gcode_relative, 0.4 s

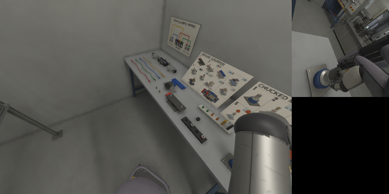R 431 -335 104, 1 0 -100, -100 7 -1, 40, tips 13 13 104, 20 66 105, 5 65 105, -9 34 55. Base. Camera 118 39 656, 56 35 -75, 53 -85 0

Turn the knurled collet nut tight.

G91 G1 X0.3 Y0.2 Z1.0 A0.0 B0.3 C28.3 S40.1
